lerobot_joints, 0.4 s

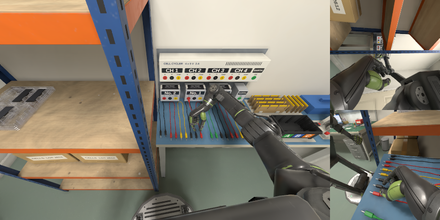R joints 51 30 -45 46 95 -105 -57, 436 -241 35, -65 4 -76, 15 98 -8, 3, tips 15 34 124, 16 60 125, 7 44 74, -10 40 66, -21 39 60. L joints -45 13 12 76 145 -104 -17, 70 212 47, -6 -75 66, -96 22 15, 10, tips 15 -34 125, 21 -59 126, 4 -59 126, -13 -60 122, -28 -62 109. Torso joints 442. Base. Head -9 49. Camera 97 -12 609, 65 -10 -75, -15 -99 0
{"right_j1.pos": 51.4, "right_j2.pos": 30.1, "right_j3.pos": -45.4, "right_j4.pos": 45.9, "right_j5.pos": 95.1, "right_j6.pos": -105.5, "right_j7.pos": -57.3, "right_grip.pos": 4, "right_thumb_x.pos": 14.9, "right_thumb_y.pos": 33.6, "right_thumb_z.pos": 124.1, "right_index_x.pos": 15.5, "right_index_y.pos": 60.1, "right_index_z.pos": 125.4, "right_middle_x.pos": 6.6, "right_middle_y.pos": 43.7, "right_middle_z.pos": 74.1, "right_ring_x.pos": -9.8, "right_ring_y.pos": 39.9, "right_ring_z.pos": 65.8, "right_little_x.pos": -21.4, "right_little_y.pos": 39.4, "right_little_z.pos": 59.7, "left_j1.pos": -45.1, "left_j2.pos": 12.5, "left_j3.pos": 12.4, "left_j4.pos": 76.5, "left_j5.pos": 144.7, "left_j6.pos": -104.4, "left_j7.pos": -17.2, "left_grip.pos": 10, "left_thumb_x.pos": 15.0, "left_thumb_y.pos": -34.1, "left_thumb_z.pos": 124.6, "left_index_x.pos": 21.0, "left_index_y.pos": -58.9, "left_index_z.pos": 125.6, "left_middle_x.pos": 4.1, "left_middle_y.pos": -59.3, "left_middle_z.pos": 125.6, "left_ring_x.pos": -12.5, "left_ring_y.pos": -60.3, "left_ring_z.pos": 121.8, "left_little_x.pos": -27.6, "left_little_y.pos": -61.8, "left_little_z.pos": 109.4, "t1.pos": 442.1, "forward.pos": 0.0, "left.pos": 0.0, "turn_left.pos": 0.0, "pan.pos": -8.6, "tilt.pos": 48.6}

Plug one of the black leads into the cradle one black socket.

{"right_j1.pos": 49.4, "right_j2.pos": 30.7, "right_j3.pos": -45.0, "right_j4.pos": 49.5, "right_j5.pos": 95.4, "right_j6.pos": -104.3, "right_j7.pos": -55.4, "right_grip.pos": 4, "right_thumb_x.pos": 14.9, "right_thumb_y.pos": 33.4, "right_thumb_z.pos": 124.1, "right_index_x.pos": 16.0, "right_index_y.pos": 60.6, "right_index_z.pos": 125.8, "right_middle_x.pos": 6.6, "right_middle_y.pos": 43.7, "right_middle_z.pos": 74.2, "right_ring_x.pos": -9.8, "right_ring_y.pos": 40.0, "right_ring_z.pos": 65.9, "right_little_x.pos": -21.3, "right_little_y.pos": 39.4, "right_little_z.pos": 59.8, "left_j1.pos": -45.1, "left_j2.pos": 12.6, "left_j3.pos": 12.4, "left_j4.pos": 76.5, "left_j5.pos": 144.7, "left_j6.pos": -104.4, "left_j7.pos": -17.2, "left_grip.pos": 10, "left_thumb_x.pos": 15.2, "left_thumb_y.pos": -34.2, "left_thumb_z.pos": 124.6, "left_index_x.pos": 21.0, "left_index_y.pos": -58.9, "left_index_z.pos": 125.6, "left_middle_x.pos": 4.1, "left_middle_y.pos": -59.3, "left_middle_z.pos": 125.7, "left_ring_x.pos": -12.5, "left_ring_y.pos": -60.2, "left_ring_z.pos": 121.9, "left_little_x.pos": -27.5, "left_little_y.pos": -61.4, "left_little_z.pos": 109.4, "t1.pos": 442.1, "forward.pos": 0.1, "left.pos": 0.0, "turn_left.pos": 0.0, "pan.pos": -8.5, "tilt.pos": 48.6}
